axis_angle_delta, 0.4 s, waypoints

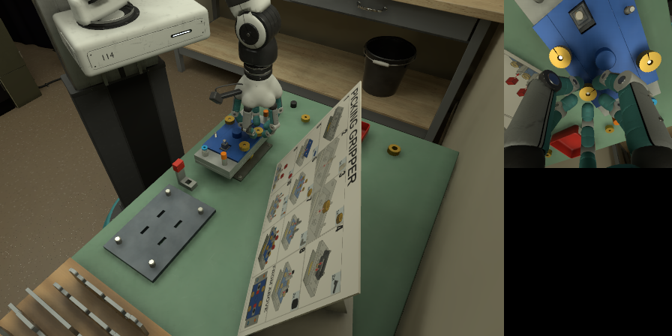R 413 186 89, 0 0 -100, -44 90 0, 29, tips 0 -23 146, 22 -7 146, 14 18 146, -13 18 146, -22 -7 146. Base. Camera 938 -186 636, -57 38 -73, 57 82 -2

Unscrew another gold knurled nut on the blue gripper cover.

position: 0.0 0.0 0.0; rotation: 0.00 0.00 -1.00 47.6; gripper: 3.1; thumb: 0.0 0.0 -0.1; index: 0.0 0.0 0.0; middle: 0.0 0.0 0.0; ring: 0.0 0.0 0.0; little: 0.0 0.0 0.0
